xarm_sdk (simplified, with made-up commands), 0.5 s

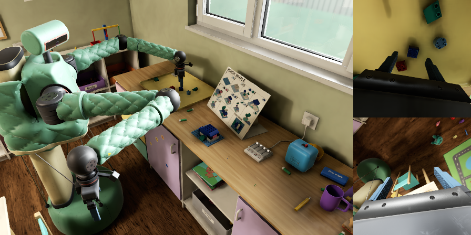R 259 -763 959, 0 0 -100, 0 -100 0, 110. L 840 324 787, 0 0 -100, -9 -100 0, 72. Camera 419 -1374 1712, 18 79 -58, 97 -24 -3
right.set_servo_cartesian([258.8, -763.1, 959.1, -179.9, 0.1, 0.0])
right.set_gripper_position(850)
left.set_servo_cartesian([839.7, 324.3, 786.6, -179.9, -0.1, -4.9])
left.set_gripper_position(560)

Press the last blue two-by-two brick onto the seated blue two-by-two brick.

right.set_servo_cartesian([258.7, -763.3, 959.0, -179.9, 0.1, 0.0])
left.set_servo_cartesian([839.0, 322.1, 781.5, -179.9, -0.1, -5.0])
left.set_gripper_position(336)
